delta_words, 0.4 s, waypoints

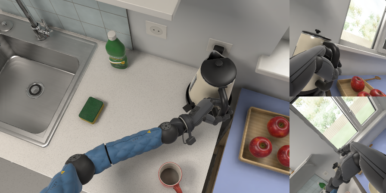R 177 550 -172, -50 16 85, 86 1 50, 96, tips 17 -13 122, 29 106 124, 6 107 125, -18 107 121. L 231 965 337, 90 44 -7, -26 41 -87, 0, tips 17 -42 120, 24 -57 122, 6 -53 121, -13 -57 121. Camera 1114, -5 92 39, 100 5 0

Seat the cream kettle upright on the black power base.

R near 1 tipaway 0 L left 1 down 12 near 2 tipaway 2t497476488i499511496m500499500r500500500
